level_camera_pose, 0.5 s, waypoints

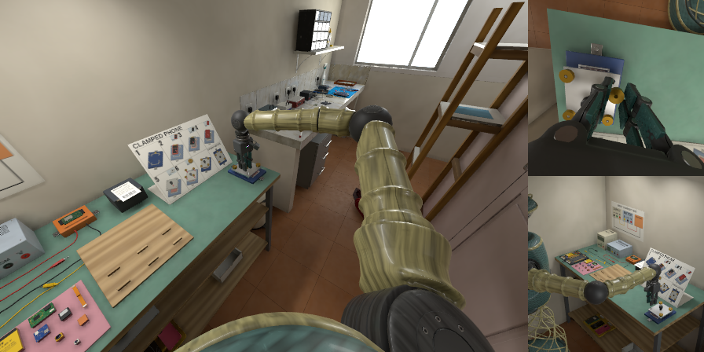R -95 538 763, 1 100 0, -68 1 -73, 22. Base. Camera 634, 0 62 78, 100 0 0
R476634441501600500432501427022 B500500500

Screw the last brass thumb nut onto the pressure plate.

R479640441501600500432501427013 B500500501
